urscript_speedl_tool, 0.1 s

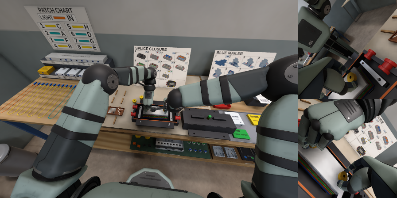R 97 485 339, 0 100 0, 10 0 99, 13, tips 13 22 104, 13 57 105, 6 37 53, -8 36 47. L -14 485 350, 1 100 0, 10 0 99, 13, tips 13 -22 104, 12 -57 106, 6 -38 53, -8 -36 47. Base. Head 6 49. Camera 584, 0 75 66, 100 0 0

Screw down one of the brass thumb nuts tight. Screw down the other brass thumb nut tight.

speedl(in_tool([0.000, 0.000, 0.000, 0.01, -0.01, -0.83]), a=5) # right
rq_move(195) # right
set_thumb([0.000, 0.000, 0.000]) # right
set_index([0.000, 0.000, 0.000]) # right
set_middle([0.000, -0.005, 0.030]) # right
set_ring([0.000, -0.010, 0.025]) # right
speedl(in_tool([-0.004, 0.001, -0.001, 0.00, 0.00, -0.74]), a=5) # left
rq_move(190) # left
set_thumb([0.000, 0.000, 0.000]) # left
set_index([0.000, 0.000, 0.000]) # left
set_middle([0.000, 0.010, 0.030]) # left
set_ring([0.000, 0.005, 0.020]) # left
set_base([0.000, 0.000, 0.00])
set_head([0.00, 0.00])
